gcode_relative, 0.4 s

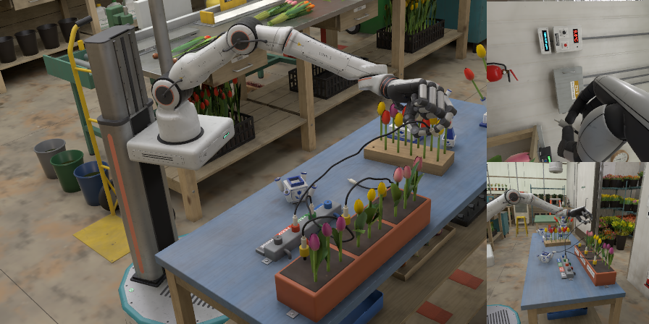R 963 -144 300, 34 -81 -48, 86 5 51, 0, tips 24 54 153, 26 79 156, 9 64 89, -14 61 79, -31 59 72. Base. Camera 1178 -1551 997, -43 77 -47, 89 44 -11

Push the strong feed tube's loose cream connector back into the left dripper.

G91 G1 X-36.9 Y-26.3 Z-5.7 A-14.6 B11.0 C4.8 S0.2
